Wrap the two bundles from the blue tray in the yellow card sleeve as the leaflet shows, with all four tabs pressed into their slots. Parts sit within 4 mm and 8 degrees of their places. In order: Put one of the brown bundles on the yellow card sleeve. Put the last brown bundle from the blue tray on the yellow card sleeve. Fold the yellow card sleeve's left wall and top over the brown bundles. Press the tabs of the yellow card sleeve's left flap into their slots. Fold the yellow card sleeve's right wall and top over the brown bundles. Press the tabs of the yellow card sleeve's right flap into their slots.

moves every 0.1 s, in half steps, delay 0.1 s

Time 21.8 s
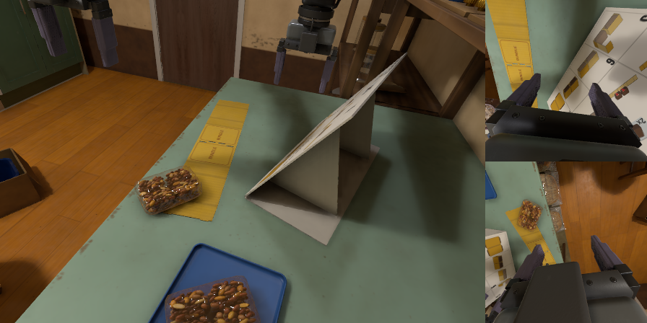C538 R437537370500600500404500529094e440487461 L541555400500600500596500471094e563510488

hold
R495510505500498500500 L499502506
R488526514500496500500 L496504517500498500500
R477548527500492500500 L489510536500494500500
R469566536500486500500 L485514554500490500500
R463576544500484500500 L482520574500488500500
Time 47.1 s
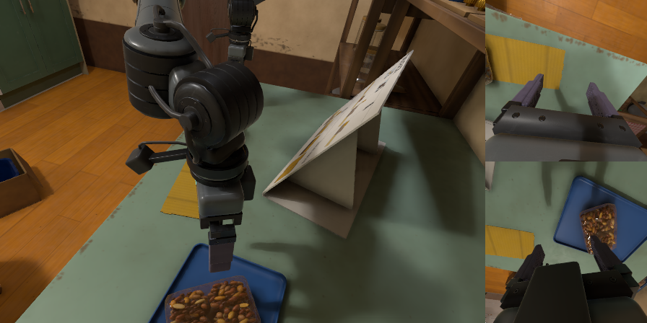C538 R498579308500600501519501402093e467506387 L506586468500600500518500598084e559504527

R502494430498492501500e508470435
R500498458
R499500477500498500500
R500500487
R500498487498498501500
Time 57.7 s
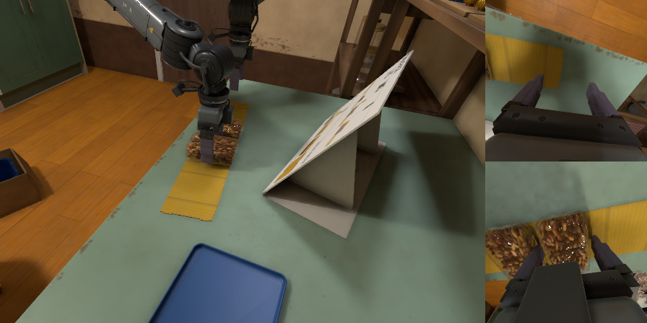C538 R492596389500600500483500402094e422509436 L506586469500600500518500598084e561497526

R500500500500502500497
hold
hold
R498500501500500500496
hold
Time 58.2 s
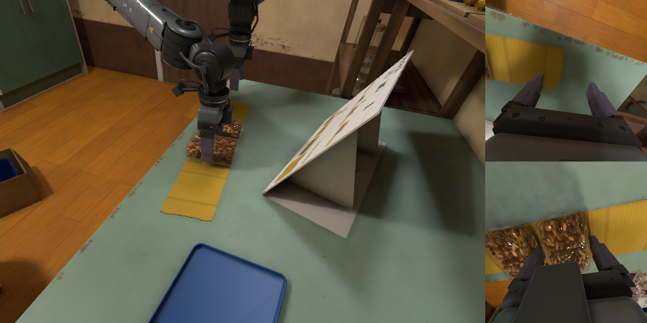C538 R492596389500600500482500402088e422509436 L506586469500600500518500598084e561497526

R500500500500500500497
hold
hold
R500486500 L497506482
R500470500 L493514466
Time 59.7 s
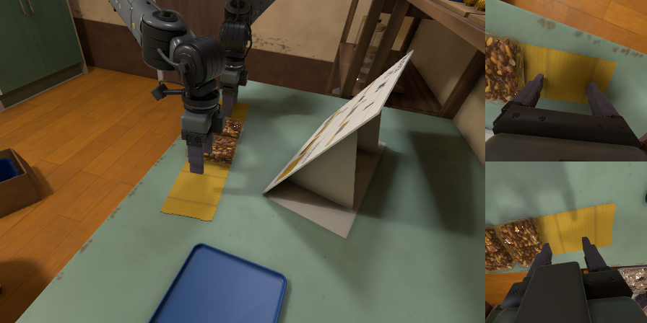C538 R487588360500600499482499402047e430509425 L501597442500600500518500598084e543506510

R480514431487500502500 L499516496
R479512429487500502500 L500514500
R479512429487500502500 L500508500500498500500
R481514430487500502500
R481516432488500501500
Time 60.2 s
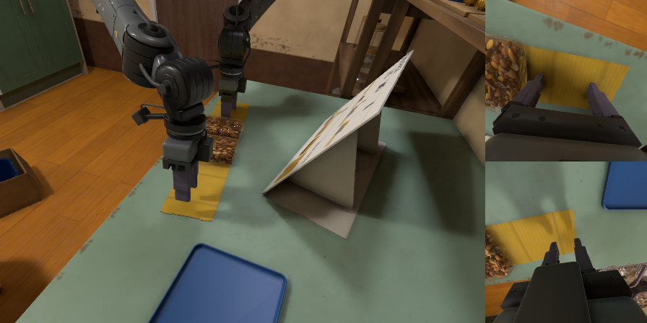C538 R481591341498599488482487402033e429506412 L501600441500600500518500598084e541506509

R481516440488500501500
R488522462
R496528484
R499526496
R500518500498500501500
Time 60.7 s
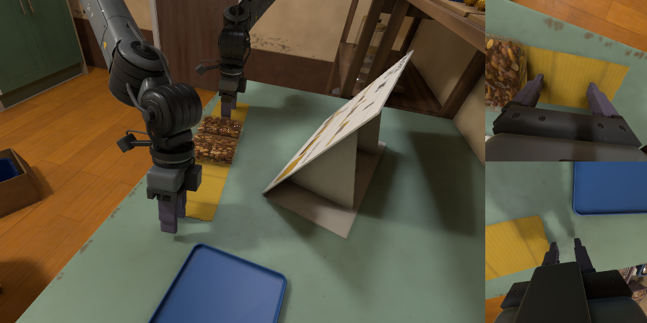C538 R478598330497598482483481403033e431504404 L501600441500600500518500598084e541506509

hold
R500502500
hold
hold
R502502506 L500506500
R503500510
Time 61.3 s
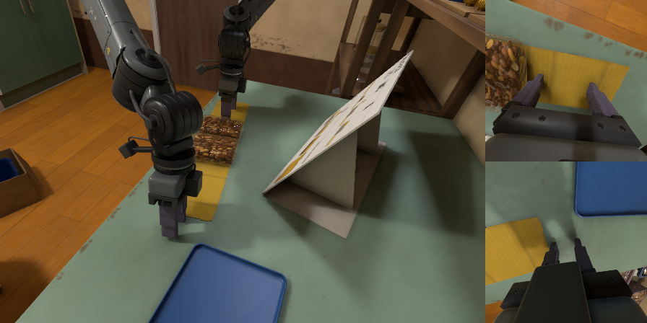C538 R478599330496598481482481403032e431504404 L501600441500600500518500598084e541506509

R502500513
R501500512
R500498507
hold
R501496504
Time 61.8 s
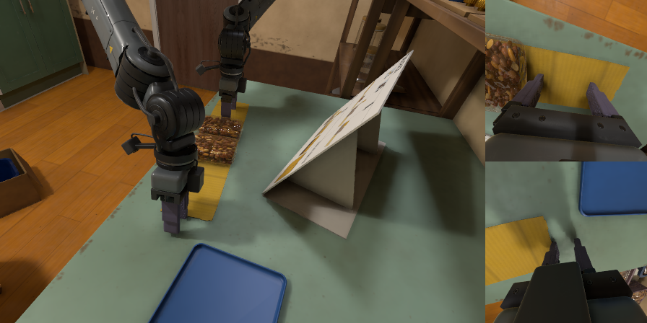C538 R479599332497598480483480404032e430504405 L501600441500600500518500598084e541506510

R499492506
R499488506
R500488507
R500486510
R501484512
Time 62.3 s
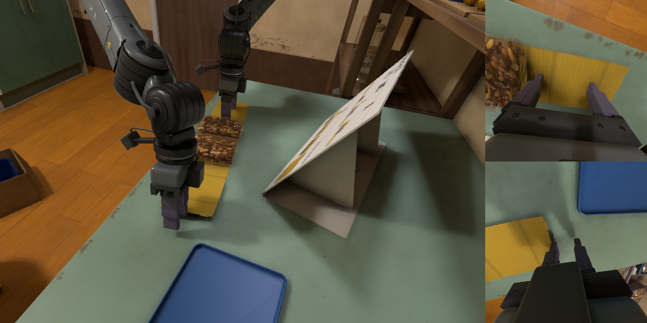C538 R479595332496598480482480404032e428505407 L501600441500600500518500598084e541506510

R502486516
R502488520
R504490522
R502492520
R503498518
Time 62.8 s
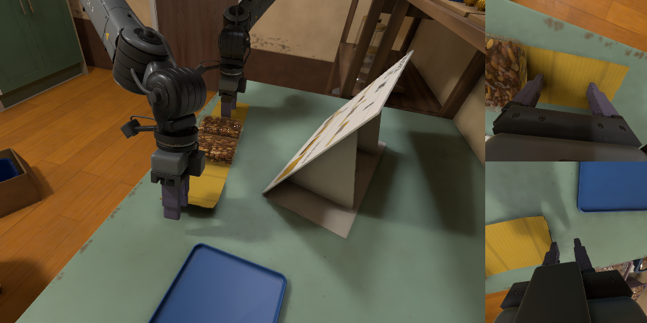C538 R479591334496598480483479404032e426505409 L501600441500600500518500598084e541506510

hold
hold
hold
R496496491510500497500
R494496482519500496500
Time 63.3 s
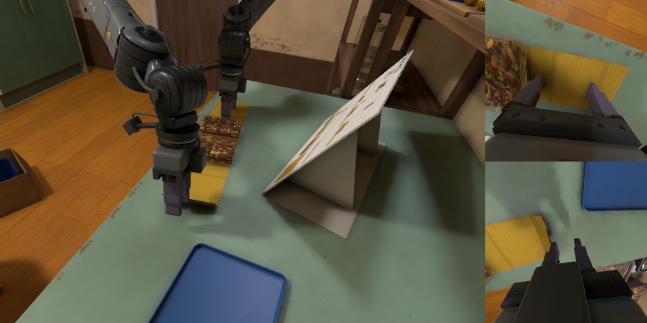C538 R479591336497598482483481403032e426506410 L501600441500600500518500598084e541506509

R494514475522500496500
R496534478524500495500
R499538491522500496500
R501532504518500497500
R503508518510500497500
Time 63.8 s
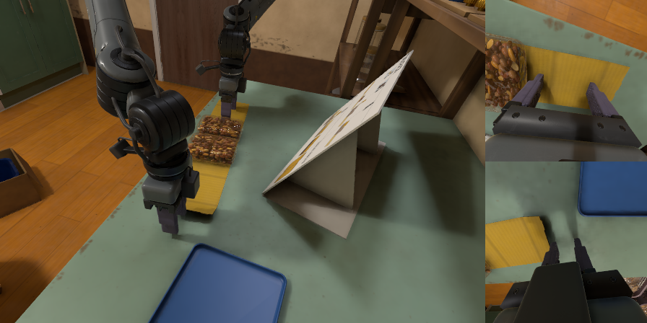C538 R478598332500600502482502402033e438502400 L501600441500600500518500598084e541506509

R505482524506500498500
R504484529
R505494531
R505488531503500500500
R505476531
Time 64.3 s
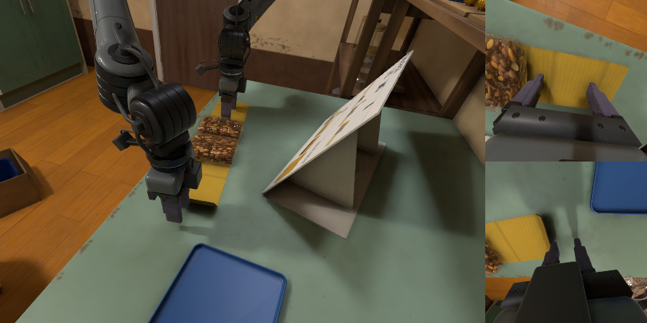C538 R479594337501600506482507402032e438503403 L501600441500600500518500598084e541506510

R504462526
R504454522502500499500
R505458528504500499500
R506462533
R507464537503500500500
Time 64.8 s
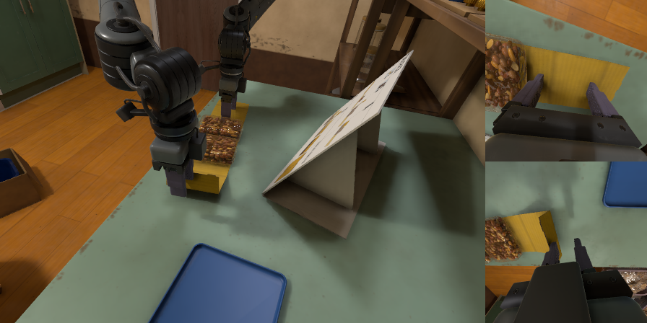C538 R481583346502600509483509402032e439507415 L501600441500600500517500598084e541506509

R506466540
R506472543504500499500
R507480547
R509486550504500499500
R510490552504500499500
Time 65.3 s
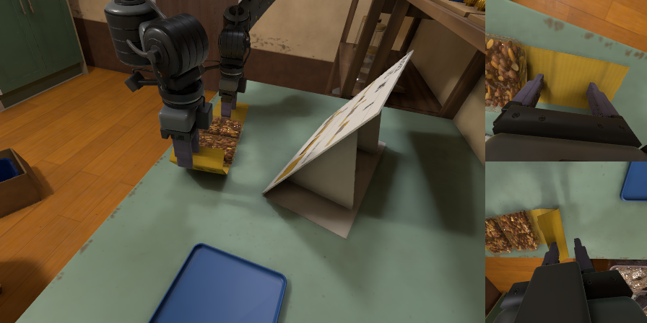C538 R483576356502599511483511402032e442509425 L501600441500600500517500598084e541506509

R511500549504500499500
R509510550506500498500
R509520547506500498500
R508526539504500499500
R502526513
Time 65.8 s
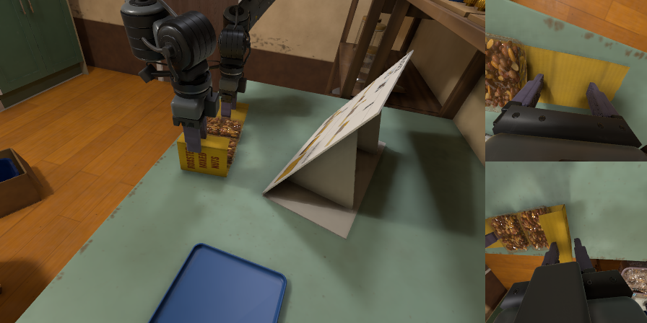C538 R485579370503599516483516403033e442509436 L501600441500600500517500598084e541506509

R497524490
R495526479
R497528485
R498530494
R498526501500502500500
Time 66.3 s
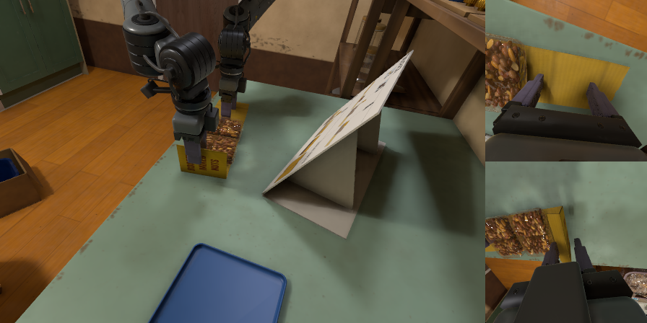C538 R485586368503599517483517403033e439509431 L501600441500600500517500598084e541506509

R500516503
R500504500500500500500
hold
R500500500500500500490
R500500500500500500490
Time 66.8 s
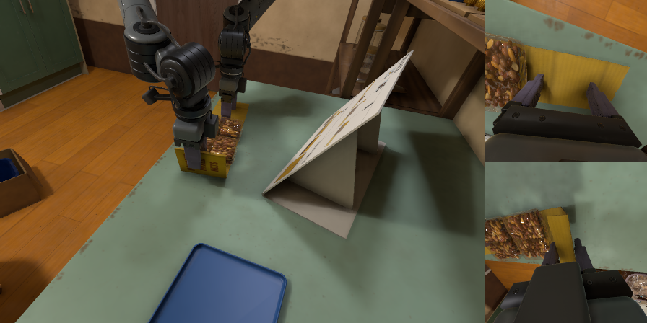C538 R485588368503598517482517403033e439509430 L501600441500600500517500598084e541506509

R500500500500500500490
hold
hold
R499500498500500500490
R497500500500500500477
hold
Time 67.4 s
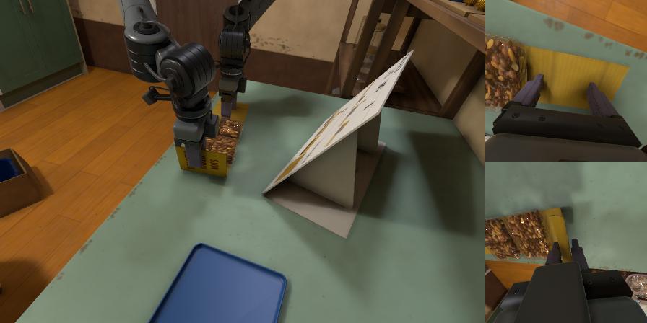C538 R485588368503598517483517403023e439509430 L501600441500600500517500598084e541506509

hold
R499500498
hold
hold
hold
hold
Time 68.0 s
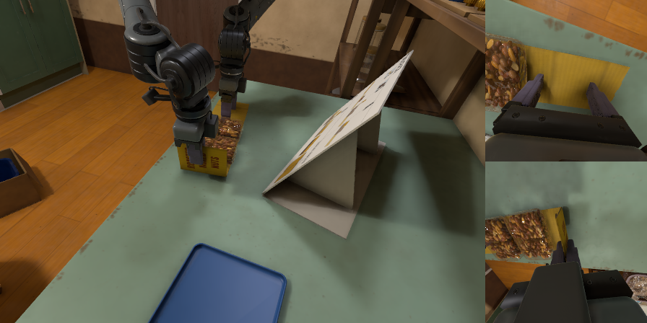C538 R485589369503598518483518403008e439509430 L501600440500600500517500598084e541506509

R501490504491500501500
R503482515485500503500
R505478521487500502500
R505478524491500501500
R504480526493500500500
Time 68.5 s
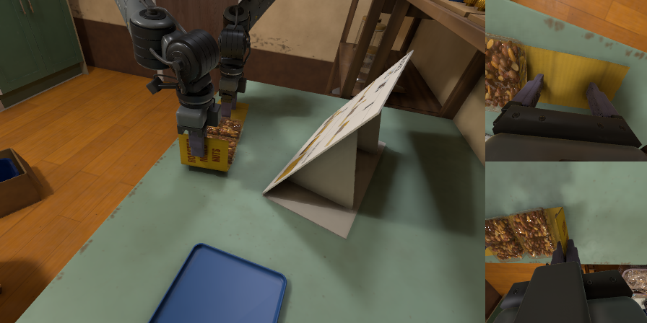C538 R485585371501600509482509402008e433510434 L501600440500600500517500598084e541506509

R507486530494500502500
R506490533494500502500
R507494534496500501500
R507500537497500500500
R507506534
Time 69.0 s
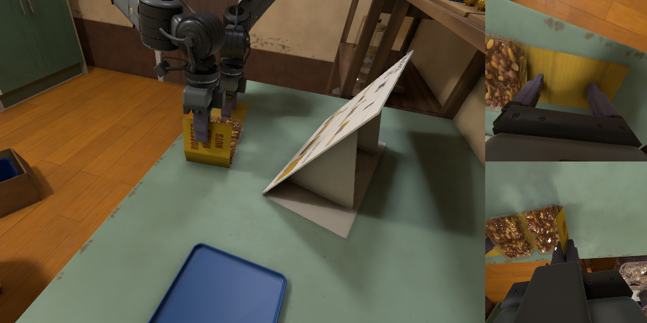C538 R487580380500600499482499402008e423509439 L501600440500600500517500598084e541506509

R505508524502500499500
hold
hold
hold
hold
R501508504
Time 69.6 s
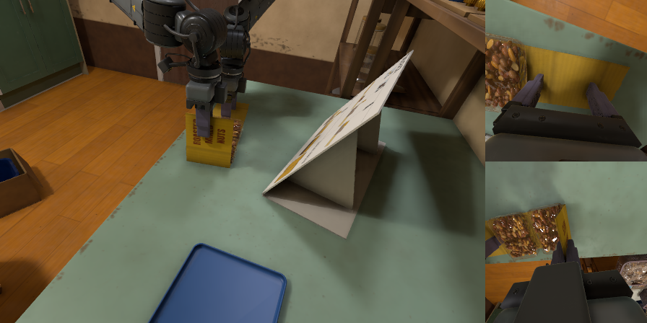C538 R487580382500600499482499402008e421509440 L501600440500600500517500598084e541506509

R502508506
R502508503
R498508494
R498506487502500499540
R497508490500500500540
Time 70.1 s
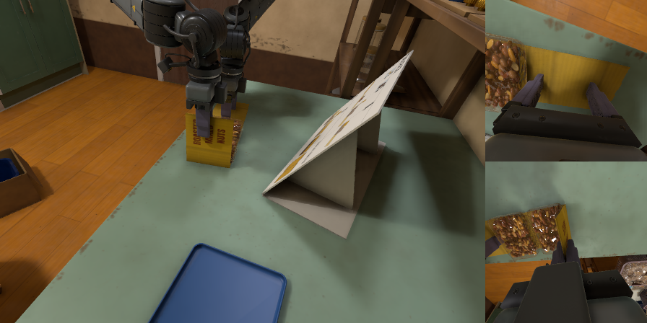C538 R487580382500600500482500402008e422509440 L501600440500600500517500598084e541506509

R499508496500500500540
R501508502502500499540
R500504500502500499539
R499500498500500500500
hold
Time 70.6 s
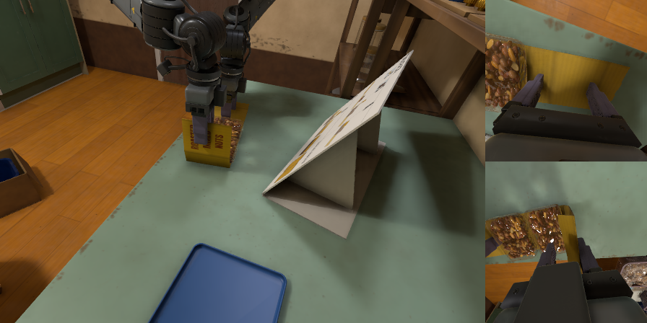C538 R487581381500600500482500402048e423509439 L501600440500600500517500598084e541506509

hold
hold
hold
R501498502
R503490515
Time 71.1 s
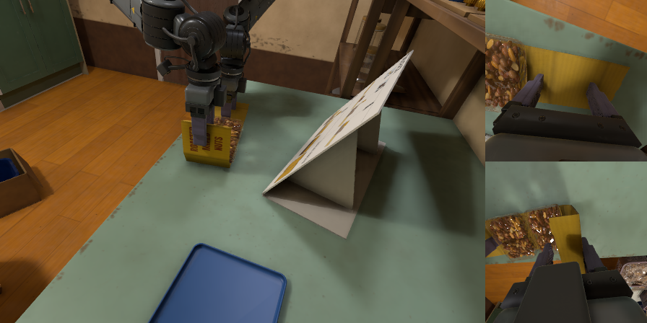C538 R487581381500600500482500402055e422509439 L501600440500600500517500598084e541506509

R505482528
R505486538498500501500
R507496537
R506504533496500501500
R505510528496500501500
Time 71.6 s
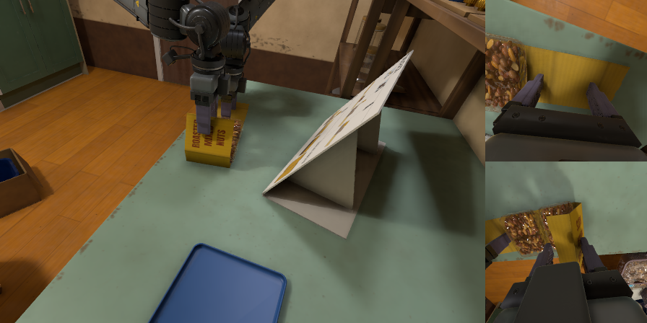C538 R489579390500600498482498402055e417508441 L501600440500600500517500598084e541506509

R503512525496500501500
R505514524
R504514519497500500500
R502514513
R500508507
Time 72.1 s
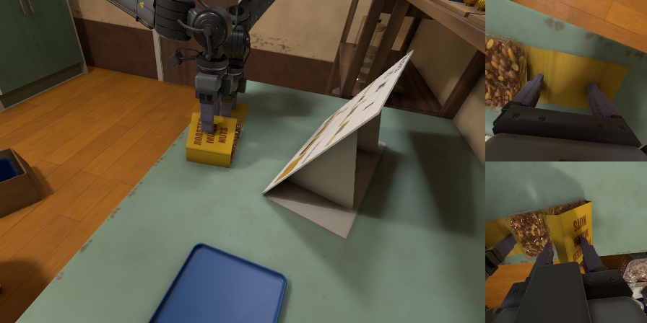C538 R490582395499600495482495402055e412507436 L501600440500600500517500598084e541506509

hold
hold
hold
hold
hold
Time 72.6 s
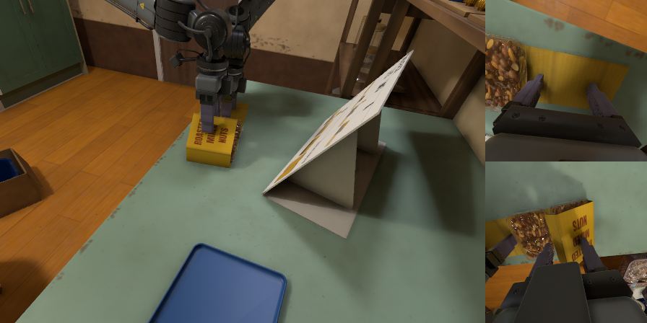C538 R490582396499600495482495402055e412507437 L501600440500600500517500598084e541506509

hold
R500506503
R501510504503500500500
R500510503
R501508504502500499489
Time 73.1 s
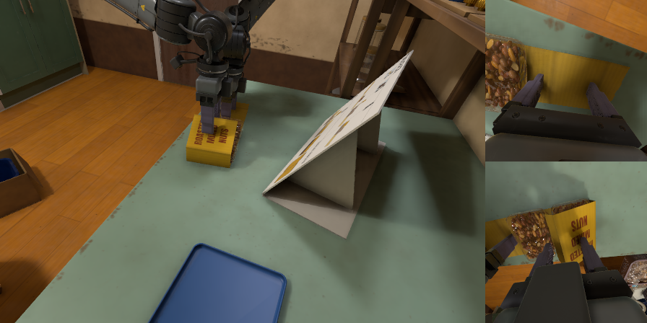C538 R490584396499600496482496402055e412507437 L501600440500600500517500598084e541506509

R501506504502500499500
R500506503503500500500
R500506500504500499500
R500508500506500498500
R500510500
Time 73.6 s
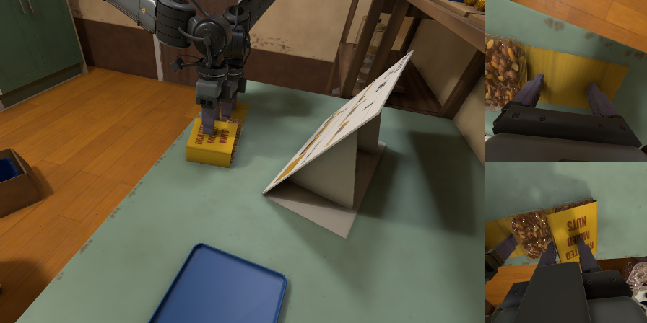C538 R490586397500600499482499402044e414508438 L501600440500600500517500598084e541506509

R500512500
R500514500496500501500
R500514500494500502500
R499508498496500501500
hold
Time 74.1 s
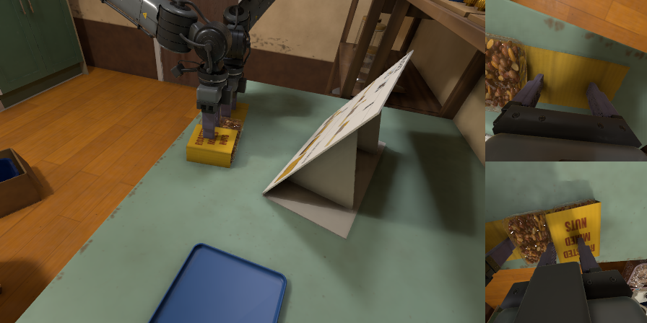C538 R490589397500600497483497402044e413508435 L501600440500600500517500598084e541506509

R498500501
R498500501500500500490
hold
hold
hold
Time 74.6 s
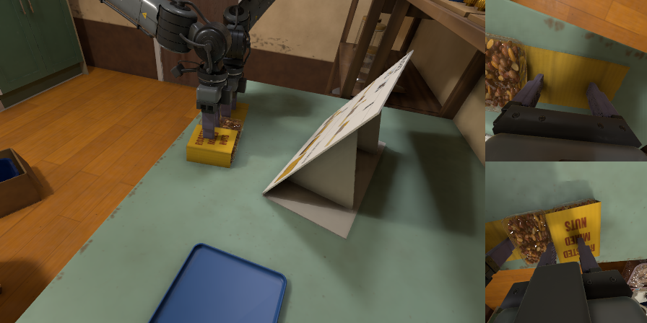C538 R490589397500600497483497402040e413507435 L501600440500600500517500598084e541506509

hold
hold
R500502500498500501500
R503506500494500502500
R500510500491500501500
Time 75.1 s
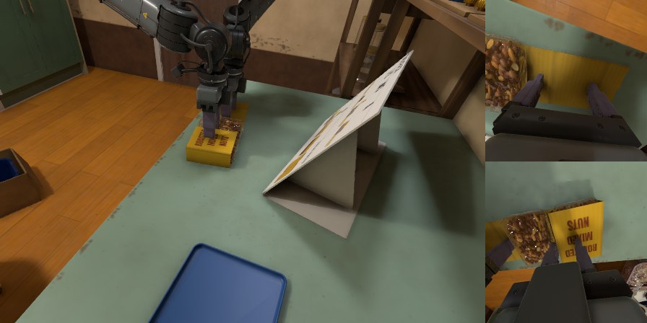C538 R490589397499600494483494402034e412507433 L501600440500600500517500598084e541506509

R497510500493500500500
R497508500
R498508501
hold
hold
R500498503504500499500
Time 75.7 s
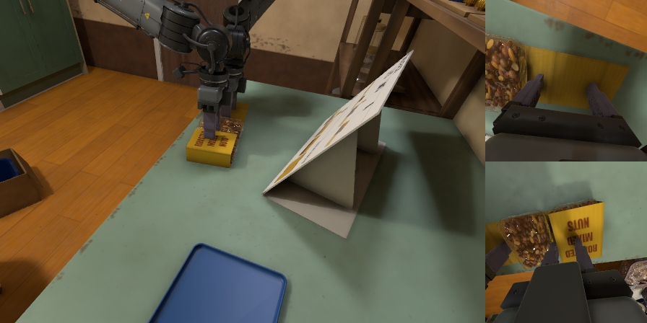C538 R490590397499600491483491402034e410507429 L501600440500600500517500598084e541506509

R498490504
R499490506504500499500
R502494506
hold
hold
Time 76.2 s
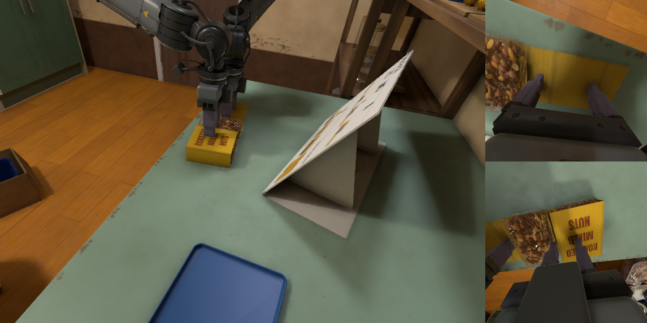C538 R491589398499600494483493402034e411507433 L501600440500600500517500598084e541506509

R498500501500500500496
hold
R500502500
R500508500
R500512500
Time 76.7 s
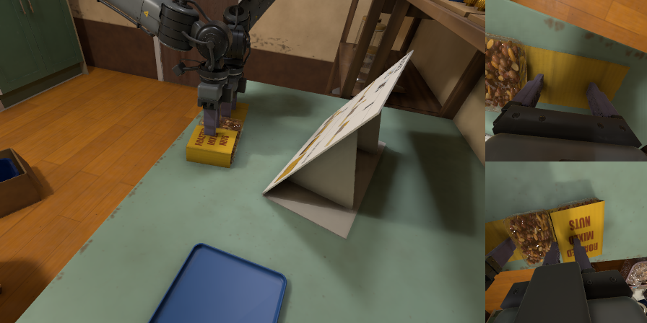C538 R491589399499600494483493402030e411507432 L501600440500600500517500598084e541506509

R499510498
R499508498
hold
hold
R500490503 L501492502
R500476503500500500505 L501478504500500500460
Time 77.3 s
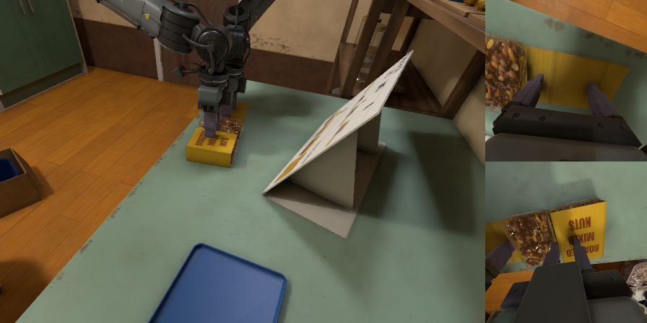C538 R491590399499600493483493402030e411507432 L501600440500600500517500598084e541506509

R501478487506500498500 L501472519503500500460
R496490466513500498511 L504478536506500498460e528494515
R491500453518500497500 L506486553509500499500e528494519
R489506447519500499511 L507494561510500497461e520490525
R489508447518500497500 L505498568512500499500e515488528
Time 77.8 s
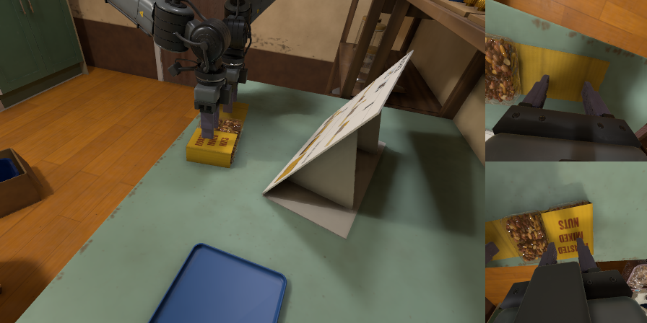C538 R489587391501600504483504402047e422509441 L502595449501600505517495598050e547505514

R490506445518500497505 L505498568512500499500e517488527
R489508447518500497500 L507498569510500497500e516490526
R493506449518500497500 L508498566510500497500e513488525
R493510466512500499500 L505504563510500497500
R497514482506500498500 L505508551510500497500
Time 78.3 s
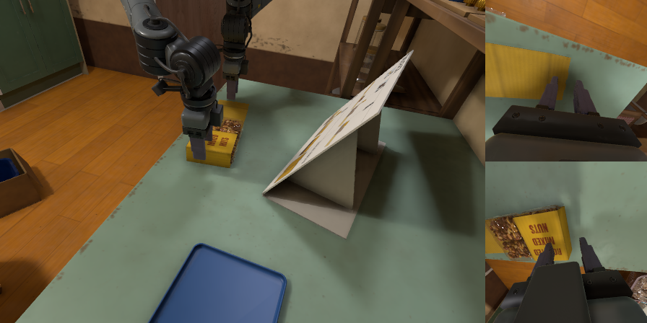C538 R487589377504598521483521404052e440509435 L503594468503599515517485597032e551501522

R495518493503502500500 L502518533
R498514497 L500524514
R499510498 L500522503
L500518500
hold
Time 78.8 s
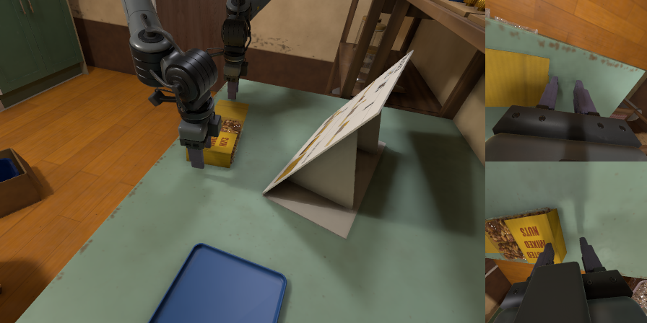C538 R486592376504597523483523404052e440509432 L504599474504598519517481597032e549500524

hold
hold
R500506500 L501502494
L499500488
L498500484
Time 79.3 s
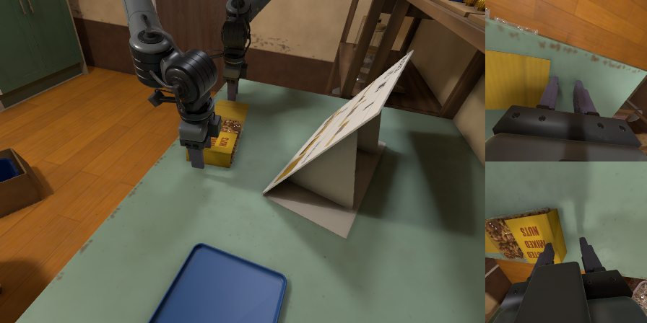C538 R486592376504597524483524404052e440509432 L504599474503598519517481597032e548501524

L498500487
L499498491
L499496491
L499492491
L499488491
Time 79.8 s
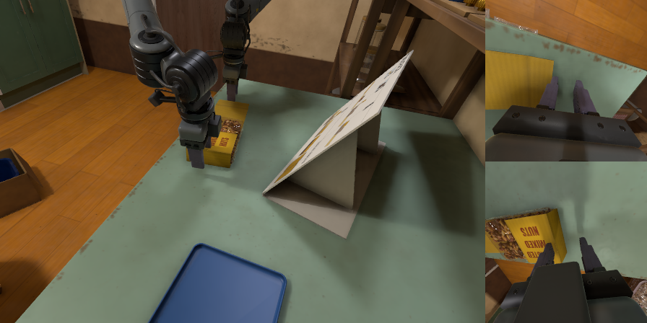C538 R486592376504597523483524404052e440509432 L503599472504598519517480597032e548501522

L500486490498500501500
L499486488
L498484487
L498482484
L497480482
